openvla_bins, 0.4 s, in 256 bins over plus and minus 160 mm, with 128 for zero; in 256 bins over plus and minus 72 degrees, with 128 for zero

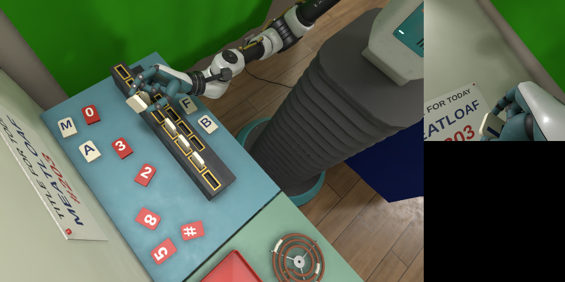R -160 -94 581, -56 73 -39, -63 -69 -37, 22, tips 15 22 125, 15 72 125, 6 45 62, -10 42 56, -22 41 51. Base. Camera 738, 11 -38 -92

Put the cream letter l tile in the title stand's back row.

142 120 179 102 166 131 16 128 128 128 128 128 128 128 128 128 128 128 128 128 128 128 128 128 128
